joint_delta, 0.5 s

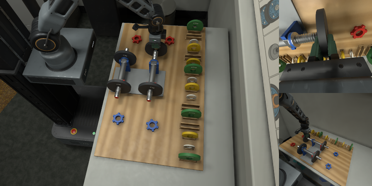R joints -17 38 101 0 41 18, 509 134 131, 0 0 -100, 2 100 0, 14. Torso joints 541. Base. Camera 575 -585 1006, -12 45 -89, 99 12 -7

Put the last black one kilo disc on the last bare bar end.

R509495502499509497486 B500500500
